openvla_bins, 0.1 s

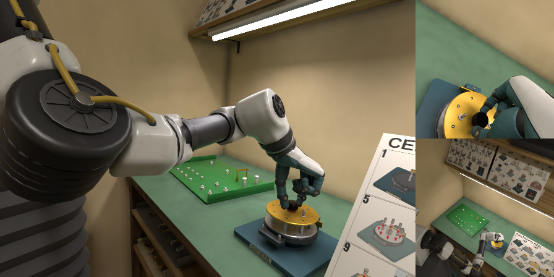R 185 138 507, -3 98 19, 95 -3 32, 10, tips 16 29 125, 16 64 125, 7 45 70, -10 42 62, -21 41 55. Base. Camera 323, 4 -98 -19

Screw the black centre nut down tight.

128 128 128 128 128 128 39 128 127 128 128 129 128 128 128 128 128 128 128 128 128 128 128 128 128
